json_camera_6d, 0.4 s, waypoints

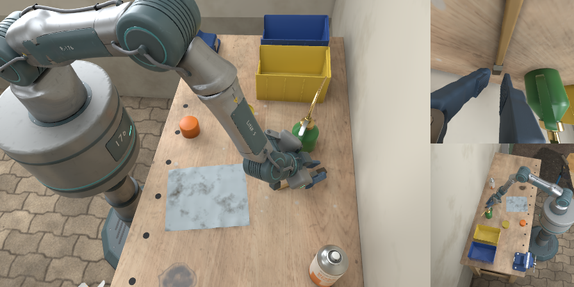R 286 65 886, 70 7 71, -33 -85 41, 24. Camera 824, -11 -57 -81
{"arm": {"position": [0.286, 0.065, 0.886], "rotation": [-0.638, 0.518, 0.570, -0.330, -0.852, 0.405], "gripper": 0.024}}

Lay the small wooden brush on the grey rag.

{"arm": {"position": [0.289, 0.075, 0.899], "rotation": [-0.635, 0.518, 0.573, -0.328, -0.853, 0.406], "gripper": 0.024}}
